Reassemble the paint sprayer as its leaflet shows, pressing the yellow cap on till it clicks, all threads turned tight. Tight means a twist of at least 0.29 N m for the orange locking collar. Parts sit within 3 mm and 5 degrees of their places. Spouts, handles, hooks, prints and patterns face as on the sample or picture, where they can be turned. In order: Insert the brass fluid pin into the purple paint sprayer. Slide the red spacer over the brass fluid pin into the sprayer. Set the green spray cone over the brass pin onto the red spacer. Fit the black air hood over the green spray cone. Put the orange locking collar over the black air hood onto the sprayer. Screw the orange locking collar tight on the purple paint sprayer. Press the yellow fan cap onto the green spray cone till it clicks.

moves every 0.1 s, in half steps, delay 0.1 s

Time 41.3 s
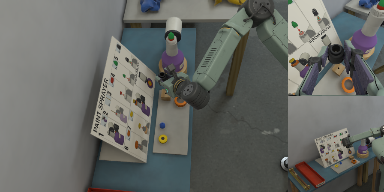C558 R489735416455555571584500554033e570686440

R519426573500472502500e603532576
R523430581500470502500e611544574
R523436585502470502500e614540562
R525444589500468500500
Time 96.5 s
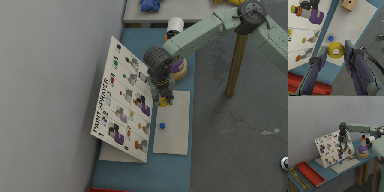C558 R488739393500600499595501532035e565690438

R513438594
R516444595e533490521
R516448597
R516452597
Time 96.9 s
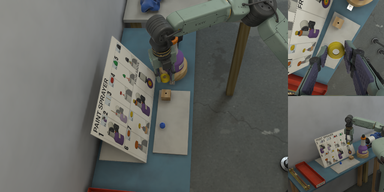C558 R491726412500600499595500533035e573686443

R518452597
R518456601
R516462601
R516466603
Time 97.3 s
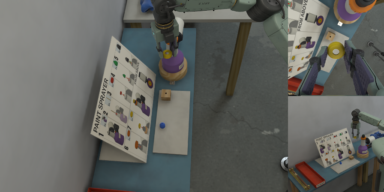C558 R494716432500600499595500533035e579684445

R516474595
R515484586
R510502566
R506518544
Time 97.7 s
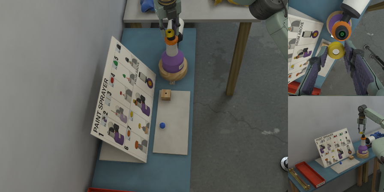C558 R498711452500600499595500533035e581683446

R503526520
R502526506
R500518500
hold
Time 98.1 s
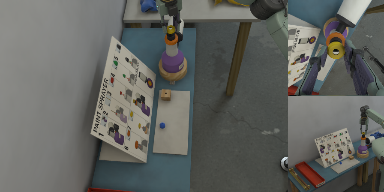C558 R499715458500600500595500533035e583685449

hold
hold
hold
R500504498
R500508498
